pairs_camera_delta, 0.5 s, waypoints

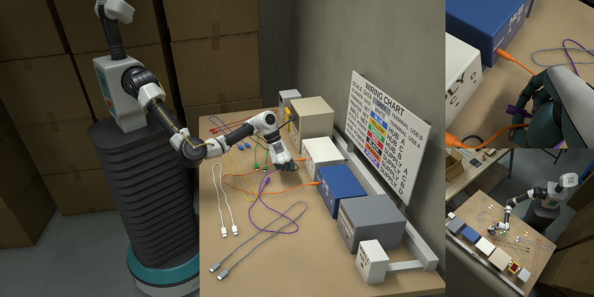R 275 80 1246, 39 65 66, 17 65 -74, 2, tips 17 33 107, 19 55 110, 7 45 63, -10 43 56, -22 42 51. Base. Camera 1658, -10 -84 -53

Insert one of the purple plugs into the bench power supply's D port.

position x=+4 y=+7 z=-9 rotation rx=+0.7 ry=+4.1 rz=+2.7 grip=-2 thumb thumb_x=+1 thumb_y=+6 thumb_z=-3 index index_x=+1 index_y=-9 index_z=-6 middle middle_x=+0 middle_y=+0 middle_z=+0 ring ring_x=+0 ring_y=+0 ring_z=-1 little little_x=+1 little_y=-1 little_z=+0 | base forward=+0 left=+0 turn_left=+0.0
